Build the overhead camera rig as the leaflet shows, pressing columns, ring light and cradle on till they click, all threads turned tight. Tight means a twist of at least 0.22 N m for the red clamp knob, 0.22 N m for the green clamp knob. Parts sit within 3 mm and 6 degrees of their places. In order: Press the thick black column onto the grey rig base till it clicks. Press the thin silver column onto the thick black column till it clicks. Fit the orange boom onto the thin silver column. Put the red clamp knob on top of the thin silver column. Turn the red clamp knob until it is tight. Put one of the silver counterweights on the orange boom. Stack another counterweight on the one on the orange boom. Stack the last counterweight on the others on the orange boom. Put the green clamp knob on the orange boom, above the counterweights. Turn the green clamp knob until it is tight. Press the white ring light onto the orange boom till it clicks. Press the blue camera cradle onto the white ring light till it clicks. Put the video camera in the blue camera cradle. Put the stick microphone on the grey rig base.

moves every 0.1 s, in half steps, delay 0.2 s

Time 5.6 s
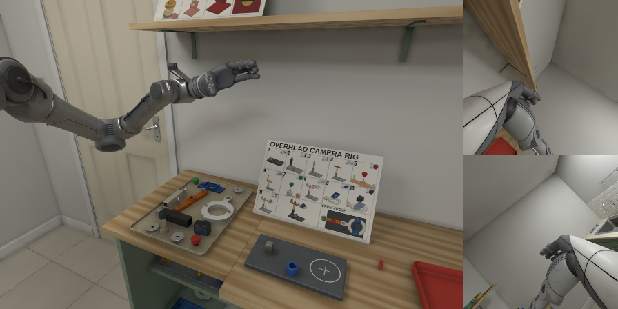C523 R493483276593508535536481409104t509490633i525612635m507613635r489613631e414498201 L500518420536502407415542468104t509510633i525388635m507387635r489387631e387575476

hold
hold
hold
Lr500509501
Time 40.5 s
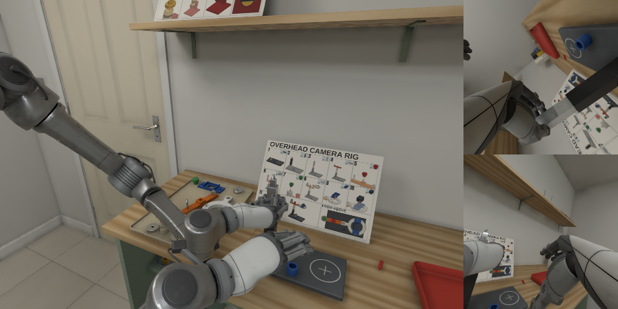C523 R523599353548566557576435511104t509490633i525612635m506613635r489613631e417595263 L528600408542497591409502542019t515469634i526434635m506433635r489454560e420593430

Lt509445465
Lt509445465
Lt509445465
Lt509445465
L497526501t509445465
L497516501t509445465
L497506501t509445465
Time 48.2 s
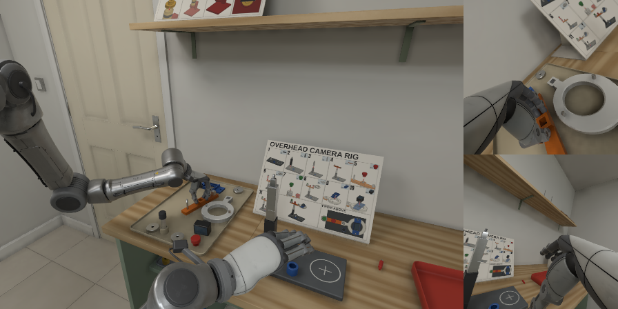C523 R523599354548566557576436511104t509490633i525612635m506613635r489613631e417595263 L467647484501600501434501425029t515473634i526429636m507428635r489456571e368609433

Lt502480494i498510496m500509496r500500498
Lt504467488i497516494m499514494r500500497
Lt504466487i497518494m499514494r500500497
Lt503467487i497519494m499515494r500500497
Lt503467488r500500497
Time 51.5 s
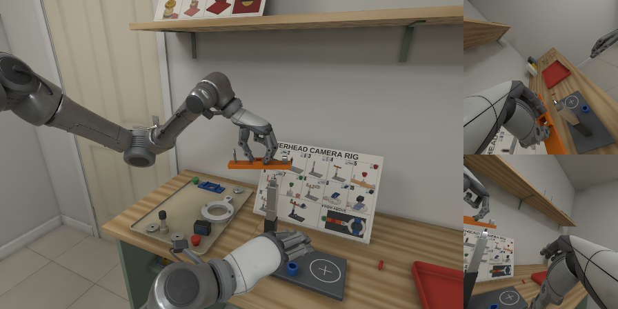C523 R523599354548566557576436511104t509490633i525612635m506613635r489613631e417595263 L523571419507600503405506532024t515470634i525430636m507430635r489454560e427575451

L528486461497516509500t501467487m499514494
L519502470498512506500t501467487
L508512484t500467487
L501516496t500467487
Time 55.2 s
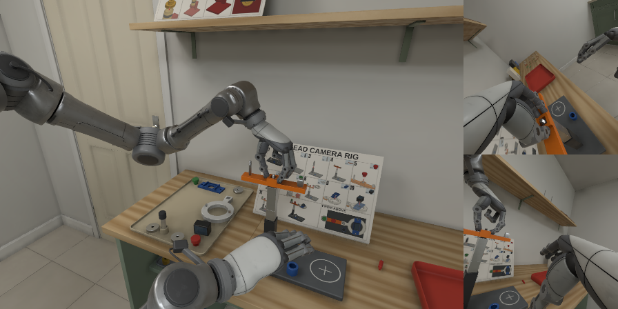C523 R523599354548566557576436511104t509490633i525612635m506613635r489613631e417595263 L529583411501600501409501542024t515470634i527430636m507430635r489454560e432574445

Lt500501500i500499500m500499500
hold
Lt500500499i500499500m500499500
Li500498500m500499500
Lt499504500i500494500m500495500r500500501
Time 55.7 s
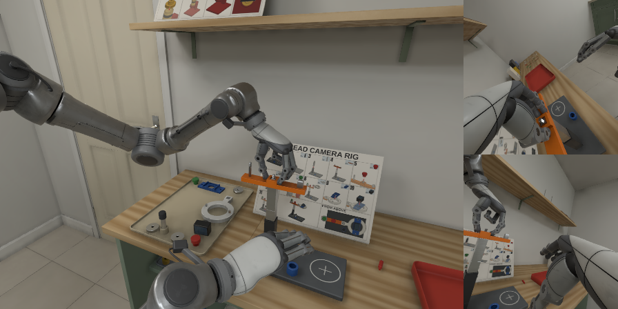C523 R523599354548566557576436511104t509490633i525612635m506613635r489613631e417595263 L529583411501600501409501542029t515473634i526429636m507427635r489454560e432574445

Lt499508500i500489499m500492499r500502505
Li500488500m500493500r500503507
Li499490499r500503507
Lt499503501i499495500r500501506
Lt500499501r500500505
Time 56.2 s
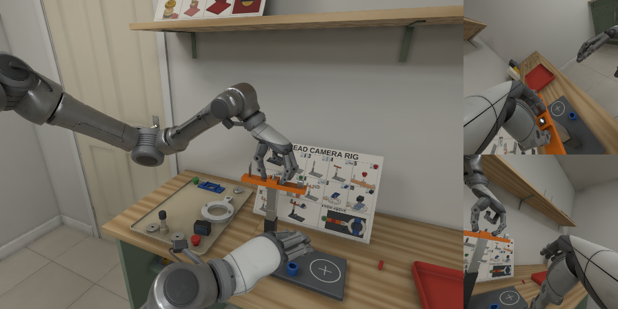C523 R523599354548566557576436511104t509490633i525612635m506613635r489613631e417595263 L529583411501600501409501542045t514479633i526417635m507420635r489457567e432574445

Lt501489499i500506500m500504499r500499501
Lt502477495i499513499m500510497r500499498
Lt503469491i499517498m499514496r500500497
L498498499t501481494i499511498m499509497r500500497
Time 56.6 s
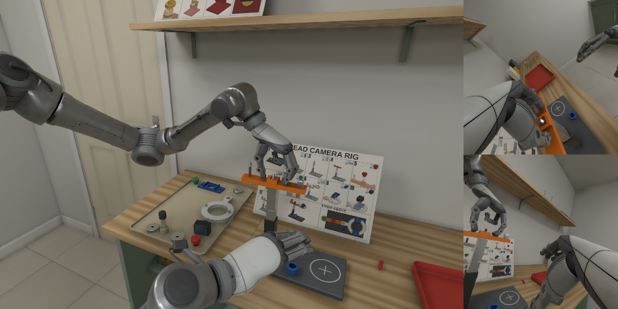C523 R523599354548566557576436511104t509490633i525612635m506613635r489613631e417595263 L528583411501600501409500542033t515471633i525421635m507424634r489456570e432574445

Lt500489498i500503500m500505500r500500497
Lt500494499i500501500m500503500r500500497
Lt499497500i501499501m500502501r500500497
Lt499499500i501498501m500501500r500499497
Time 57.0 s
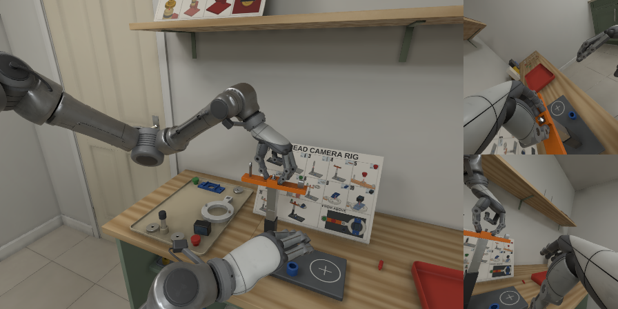C523 R523599354548566557576436511104t509490633i525612635m506613635r489613631e417595263 L528583411501600501409501542026t516469633i525426635m507427634r489456566e432574445

Lt499500500i500497500m500500501
L499486497t499501500i500497500m500499500r500499499
L499466497t499502500r500500501
L483458488499498496500t500499500i500501500m500501500r500500503
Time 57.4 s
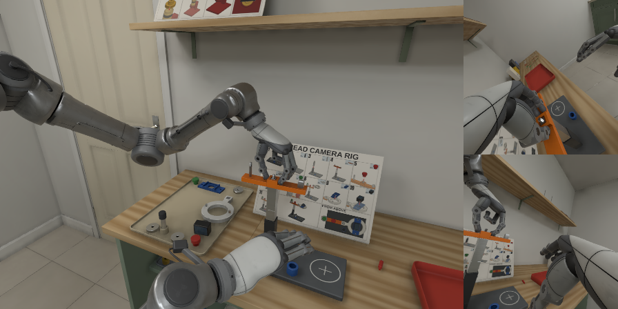C523 R523599354548566557576436511104t509490633i525612635m506613635r489613631e417595263 L528583411501600501409500542029t515470633i525424635m507426635r489455563e433574445

L454470467501494485500t499506501i500499501m500496501r500501506
L430500459500492477500t499507501i500498501m500495501r500501506
L419534466500492470500t499508500i500496500m500494500r500501505e409586494
L415560481500492468500t500503500i500499500m500498500e383596489
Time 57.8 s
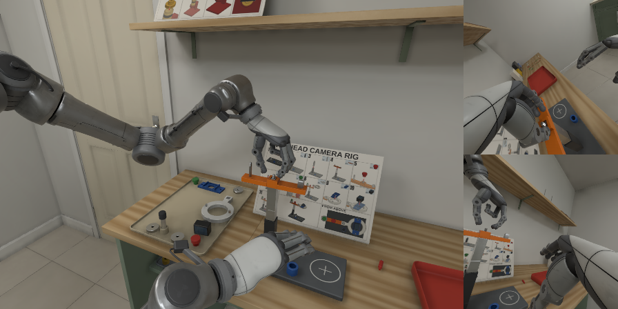C523 R523599354548566557576436511104t509490633i525612635m506613635r489613631e417595263 L523577407508600501408507539034t515473634i525423636m507424635r489456567e427579446

L418574493498492468500t500502500i500498500m500498500e365592487
L423580503498492474500t500501500r500500501
L425584510498490480500m500498500
L429582516498490489500t500502500i500499500
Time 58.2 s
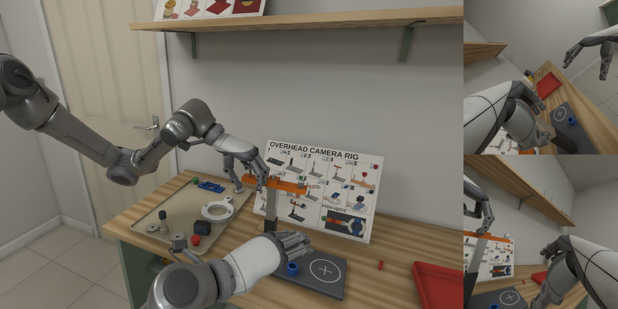C523 R523599354548566557576436511104t509490633i525612635m506613635r489613631e417595263 L505592404533594502411530533043t514479634i525419636m507420636r489457571e400598443

L431582521496492499500
L435580528495492507500i500499500m500499500
L438576533497490516500
L439572536498490525500t500501500i500499500
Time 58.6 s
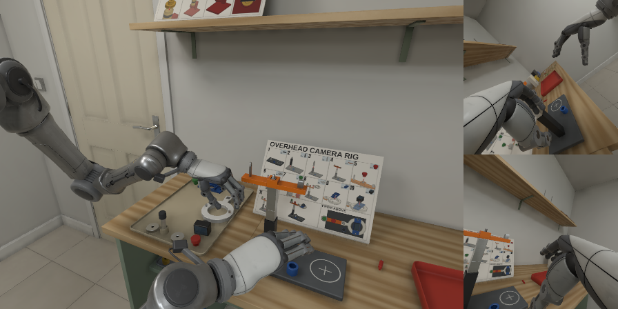C523 R523599354548566557576436511104t509490633i525612635m506613635r489613631e417595263 L492607408536593501410535527046t514480634i525419636m507418636r489456571e375605441

L440566539498490531500
L442554539498492531500
L448540541498492531500
L456530536497492527500
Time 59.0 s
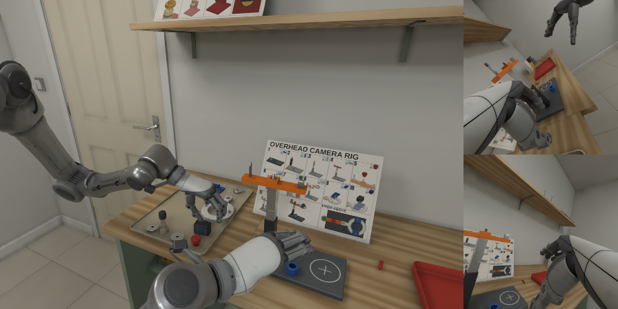C523 R523599354548566557576436511104t509490633i525612635m506613635r489613631e417595263 L477624417516599501403516519047t513481634i525418636m507418636r489456572e365604444

L463524527499494521500
L474522519500496513500
L489522509
L496520501501500503500
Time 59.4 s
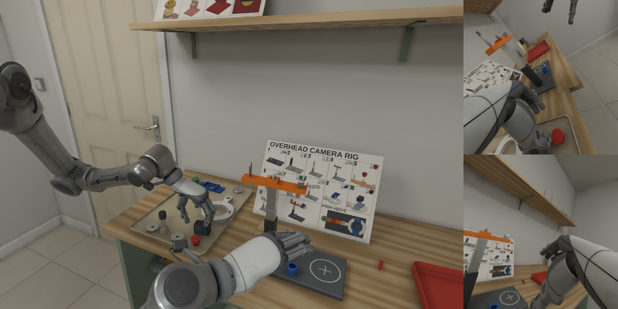C523 R523599354548566557576436511104t509490633i525612635m506613635r489613631e417595263 L470630423502600500401502514048t513481634i525418636m507418636r489456572e361602448

L497510497
L499502497
hold
hold
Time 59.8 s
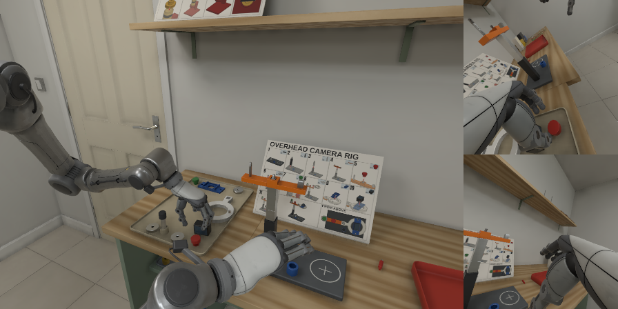C523 R523599354548566557576436511104t509490633i525612635m506613635r489613631e417595263 L469633424500600500401500514048t513481634i525418636m507418636r489456572e361602447

hold
hold
hold
L501498498
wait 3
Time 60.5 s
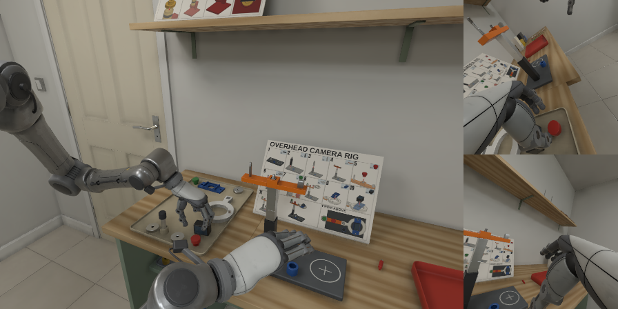C523 R523599354548566557576436511104t509490633i525612635m506613635r489613631e417595263 L469633424500600500401500514048t513481634i525418636m507418636r489456572e361602447

L498518499
L498538499
L497548497
L497550497
L499542497
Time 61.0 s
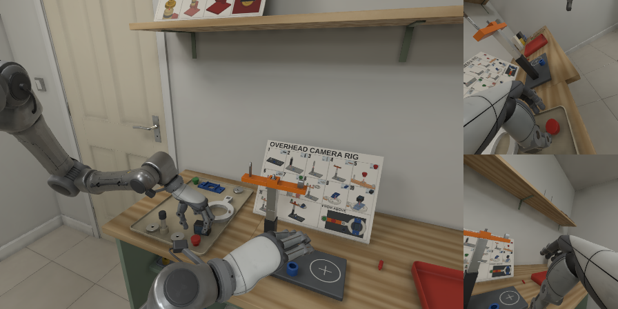C523 R523599354548566557576436511104t509490633i525612635m506613635r489613631e417595263 L469640424500600500401500514048t513481634i525418636m507418636r489456572e360603445

L498528499
L498514499
hold
hold
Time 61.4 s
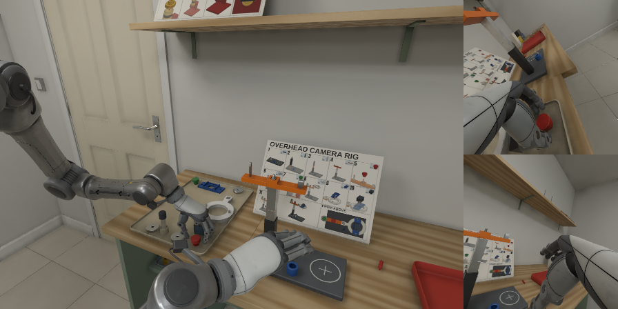C523 R523599354548566557576436511104t509490633i525612635m506613635r489613631e417595263 L469647424500600500401500514048t513481634i525418636m507418636r489456572e359604443

Lt500498500i500503500m500502500
Lt501495500i500506500m500506500
Lt501495500
Lt501495500i500506500m500506500
Lt501496500i500506500m500506500
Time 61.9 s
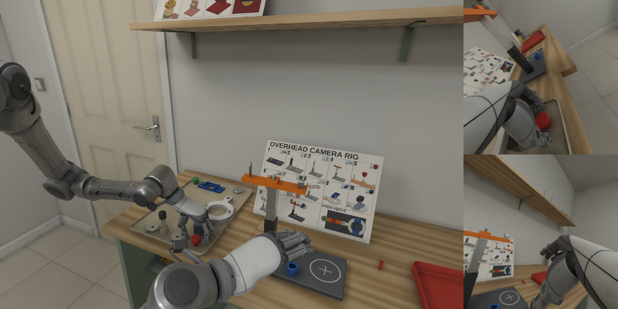C523 R523599354548566557576436511104t509490633i525612635m506613635r489613631e417595263 L469647424500600500401500514039t514477634i525423636m507422636r489456572e359604443

Lt501496500i500506500m500506500
Lt501496500i500507500m500506500
Lt500499500i500507500m500506500
Lt500498499i500502499m500502499
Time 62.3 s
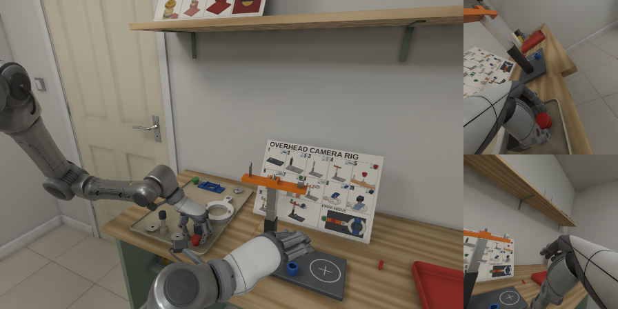C523 R523599354548566557576436511104t509490633i525612635m506613635r489613631e417595263 L469647424500600500401500514029t515474634i526429636m507429636r489456572e359604443

Lt501492498i500502498m500502498r500500498
Lt501486497i499503498m500503498r500500497
Lt501487497i499505498m500504498r500500497
Lt501488498i499506499m500505498r500500497
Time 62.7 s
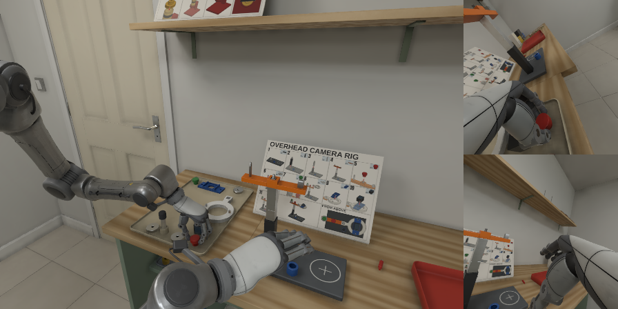C523 R523599354548566557576436511104t509490633i525612635m506613635r489613631e417595263 L469647424500600500401500514028t515473634i526430635m507430635r489456570e359604443

Lt501489498r500500497
Lt501489498r500500497
Lt501489497r500500497
Lt501489497r500499497
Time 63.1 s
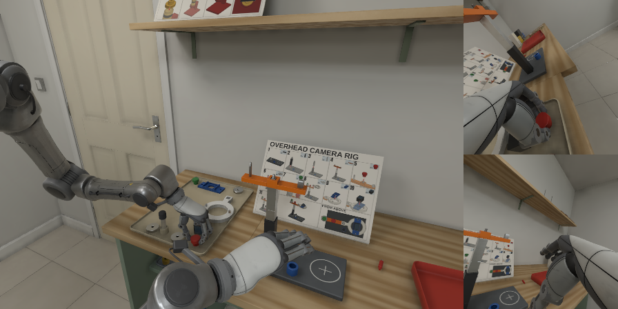C523 R523599354548566557576436511104t509490633i525612635m506613635r489613631e417595263 L469647424500600500401500514027t515473634i526430636m507430635r489456567e359604443

L499494497t501489497r500499497
L499474497t501489498r500499497
L499450496499498497500
L506428487499490491500
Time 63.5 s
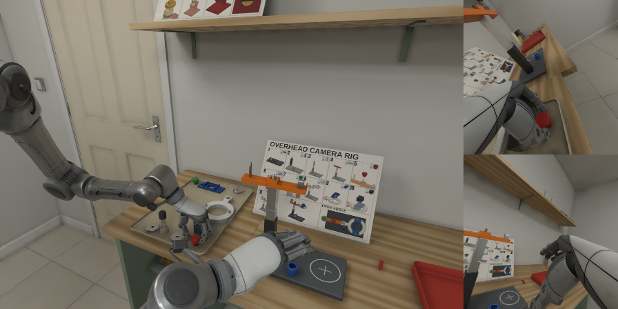C523 R523599354548566557576436511104t509490633i525612635m506613635r489613631e417595263 L469647424500600500401500514027t515473634i526430636m507430635r489455563e359604444

L517412476500484483500t501489498r500499499
L526408462499480478500
L534410457498480474500
L541414455497478472500
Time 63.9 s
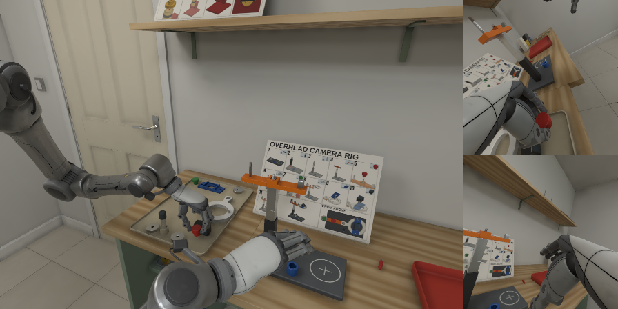C523 R523599354548566557576436511104t509490633i525612635m506613635r489613631e417595263 L472631421509600500401509506027t515473634i526430636m507430635r489455561e361607438

L545418454495478473500
L549420456494478475500
L555422458493478477500e566510444
L558422461493478483500e582500465
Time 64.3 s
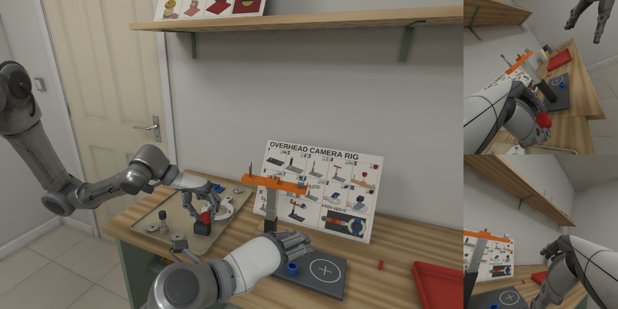C523 R523599354548566557576436511104t509490633i525612635m506613635r489613631e417595263 L483612411528596499405528489027t515473634i526430636m507430635r489454561e370612423

L562424467491478489500e600488482
R498498499 L567422472491476495500e617478485
L569422477491476501500e632466486
L572422487492476510500e646450489
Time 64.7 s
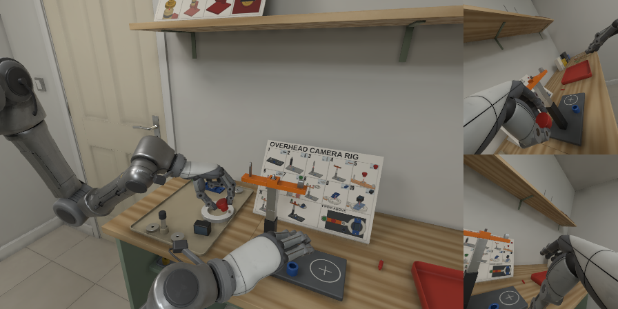C523 R523599354548566557576436511104t509490633i525612635m506613635r489613631e417595263 L496596404539592500412537471027t515473634i526430636m507430635r489454561e390610418

L573424496492476518500e649436480
L570428505492476523500e640426468
L564434511495476528500e628420466
L557442520497478528500
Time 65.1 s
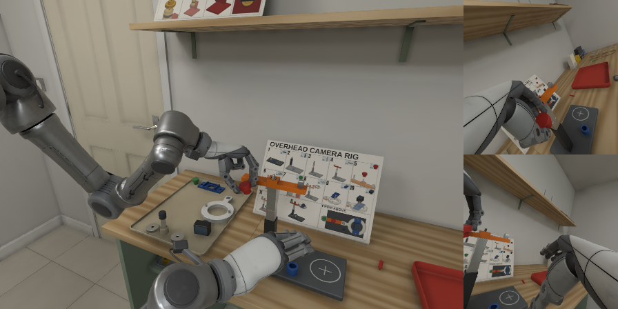C523 R523599354548566557576436511104t509490633i525612635m506613635r489613631e417595263 L512580402530595500416526453027t515473634i526430636m507430635r489454561e421597414

L554448527497480527500e595416471
L546460531498480523500e574426477
L538476532500482519500
L523502525502488513500
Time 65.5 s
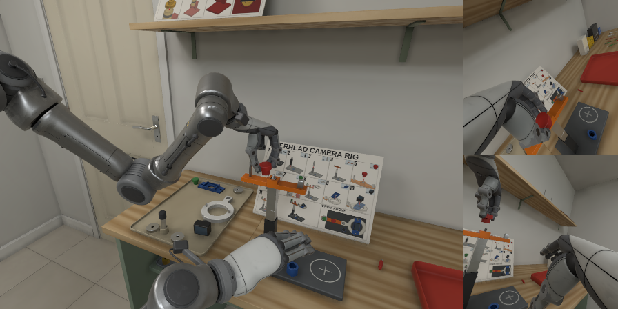C523 R523599354548566557576436511104t509490633i525612635m506613635r489613631e417595263 L526568408507600499422505438027t515473634i526430636m507430635r489454561e441580408

L510522514502492507500
L500528506
L497522501
L496512499
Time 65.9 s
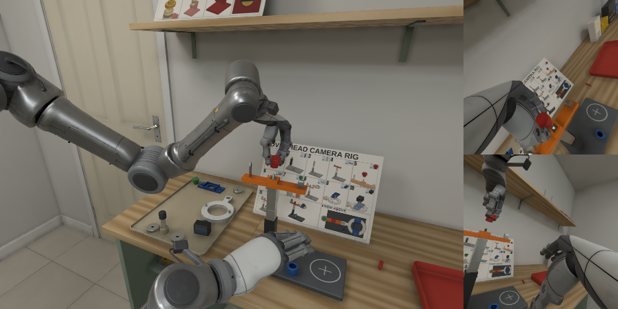C523 R523599354548566557576436511104t509490633i525612635m506613635r489613631e417595263 L529571411500600500426500432027t515473634i526430636m507430635r489454561e444577408

hold
hold
L498498499
hold
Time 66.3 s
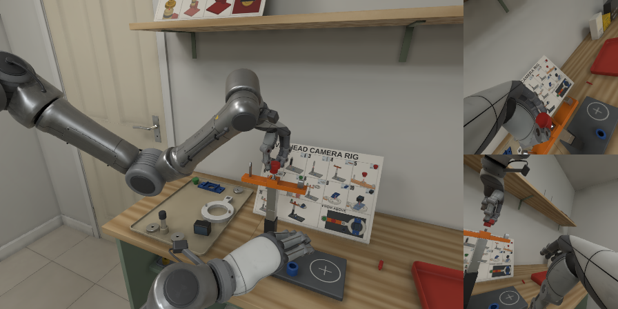C523 R523599354548566557576436511104t509490633i525612635m506613635r489613631e417595263 L529573411500600500426500432027t515473634i526430636m507430635r489454561e443578408

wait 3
L498502499
L498506499498500499500
L498508499
L496508499
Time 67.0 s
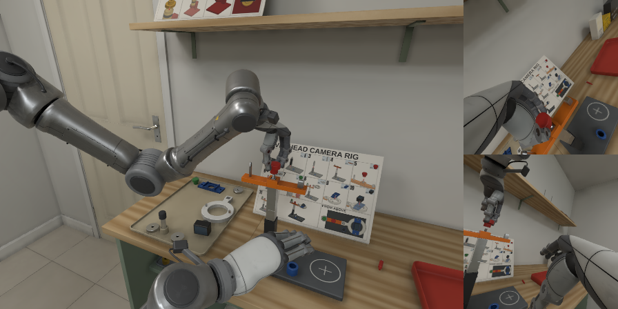C523 R523599354548566557576436511104t509490633i525612635m506613635r489613631e417595263 L529575411500600499426500432027t515473634i526430636m507430635r489454561e443578408

L496508499
L498506499
L498504499
hold
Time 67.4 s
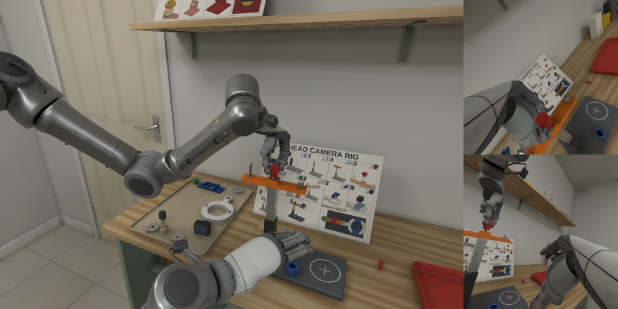C523 R523599354548566557576436511104t509490633i525612635m506613635r489613631e417595263 L529576411500600499426500432027t515473634i526430636m507430635r489454561e442579408

hold
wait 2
L499500497500546500500
L499500497500592500500
L496498501500610500500
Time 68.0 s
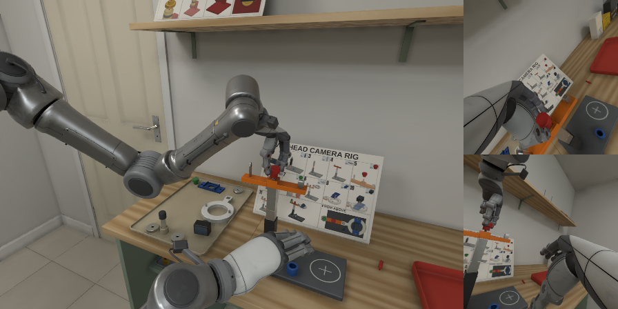C523 R523599354548566557576436511104t509490633i525612635m506613635r489613631e417595263 L529577411500600499424500435027t515473634i526430636m507429635r489454561e440580410

L496500501498614499500
L498500499498612499500
L498498499498612499500
L498498499498614499500
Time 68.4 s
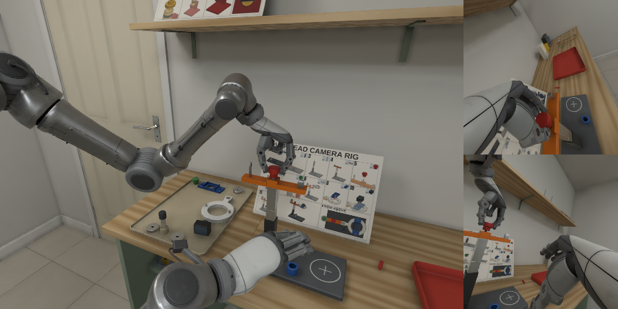C523 R523599354548566557576436511104t509490633i525612635m506613635r489613631e417595263 L529577411499600501402499521027t515473634i526430636m507430635r489454561e438580425

L497498501496612499500
L498498499496612499500
L499498497498614499500e548396544
L497498497498614499500i499507498m500504499r500499499e552368545
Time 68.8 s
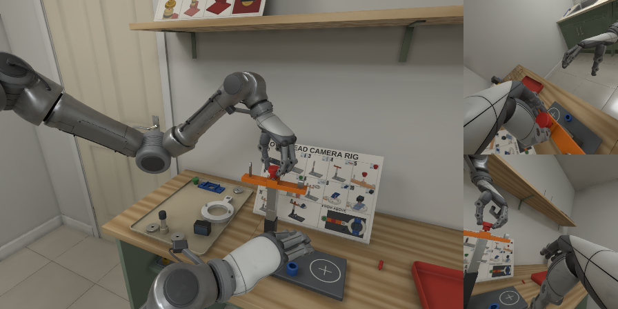C523 R523599354548566557576436511104t509490633i525612635m506613635r489613631e417595263 L529577411500600501450499586027t515473634i526430636m507430635r489454561e443567435

L496498501497612501500e561352515
L497500501497610501500e574348464
L499498502498602499500t501491498i499504499m500503500e574362415
Re508494496 L499496502498566499500t500497500i500502500m500501500
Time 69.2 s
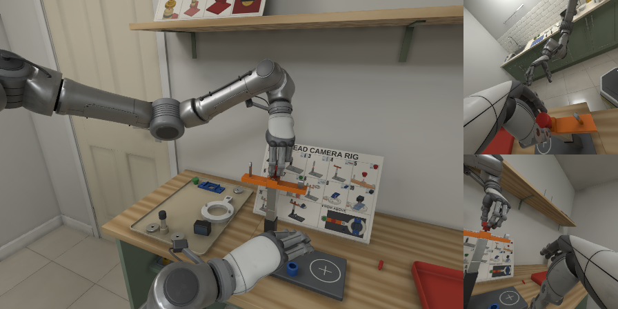C523 R523599354548566557576436511104t509490633i525612635m506613635r489613631e416595263 L529577411500600500531500595027t515473634i526431635m507430635r489453560e455539439

L497496501500522500500t500501500i500501500m500500499
L497496501502468501500t500502500i500501499m500500499e481502544
L495498502502424501500t500502500i499500500
L492498506500404500500t500502500i499501499m500498500
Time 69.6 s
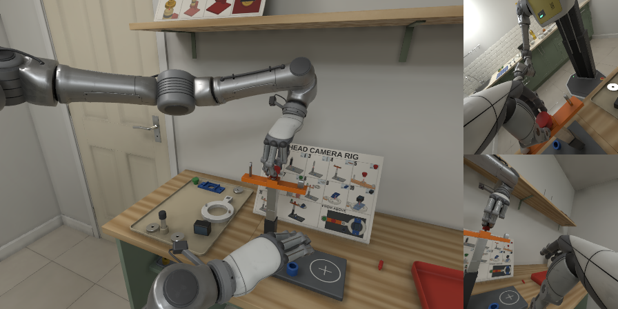C523 R523599353548566558576436510104t509490633i525612635m506613635r489613631e417594262 L530577411500600500549500587029t515474634i527428636m507429635r489453560e459530435

L493496502498400499500t499504500i499499500m500497500
L496496499498398499500t499505500i499493499m500493500r500502504e430550580
L499498497499398497500t499503500i499492499m499493500r500502505
L499498497499400497500t500501500m500495500r500501506
